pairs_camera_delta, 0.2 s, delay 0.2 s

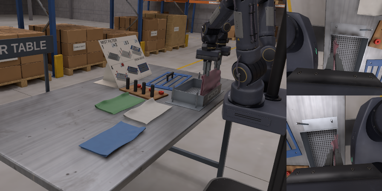R 410 -156 1500, -4 95 32, 84 21 -50, 5. L 319 -111 1364, -3 95 32, -84 -20 50, 5. Base. Camera 491, 5 -94 -33

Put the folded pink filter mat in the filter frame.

R: position x=-1 y=+24 z=+8 rotation rx=-1.5 ry=+0.6 rz=-1.9 grip=-1 | L: position x=+0 y=+24 z=+7 rotation rx=-1.1 ry=+0.6 rz=-1.9 grip=-1 | base forward=+0 left=+0 turn_left=+0.0
